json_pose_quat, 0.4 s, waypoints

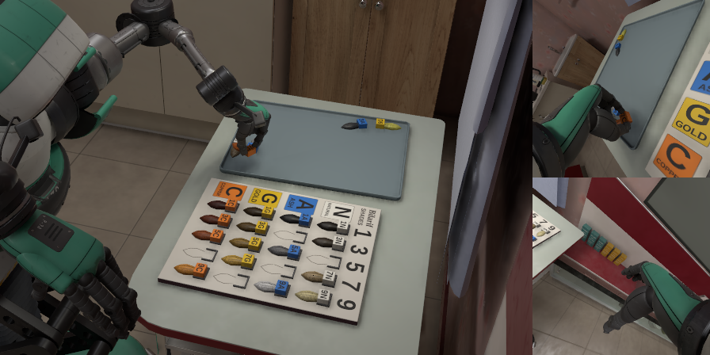R 420 -350 328, 0 0 -100, 100 0 0, 96, tips 15 -12 123, 21 106 124, 4 106 125, -13 107 122, -28 104 102. L 418 360 63, -12 4 -99, -49 -87 2, 9, tips 15 -29 124, 15 -62 125, 7 -45 63, -10 -42 56, -22 -42 51. Base. Camera 752 -830 950, -19 76 -62, 97 26 2
{"right": {"position": [0.420, -0.350, 0.328], "rotation": [0.000, 0.707, 0.707, 0.000], "gripper": 0.096, "thumb": [0.015, -0.012, 0.123], "index": [0.021, 0.106, 0.124], "middle": [0.004, 0.106, 0.125], "ring": [-0.013, 0.107, 0.122], "little": [-0.028, 0.104, 0.102]}, "left": {"position": [0.418, 0.360, 0.063], "rotation": [0.004, -0.965, 0.255, 0.063], "gripper": 0.009, "thumb": [0.015, -0.029, 0.124], "index": [0.015, -0.062, 0.125], "middle": [0.007, -0.045, 0.063], "ring": [-0.010, -0.042, 0.056], "little": [-0.022, -0.042, 0.051]}, "base": [0.000, 0.000, 0.000]}

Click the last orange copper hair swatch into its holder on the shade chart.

{"left": {"position": [0.420, 0.211, 0.062], "rotation": [-0.031, -0.988, 0.133, 0.069], "gripper": 0.000, "thumb": [0.018, -0.052, 0.116], "index": [0.019, -0.040, 0.117], "ring": [-0.010, -0.042, 0.057]}}
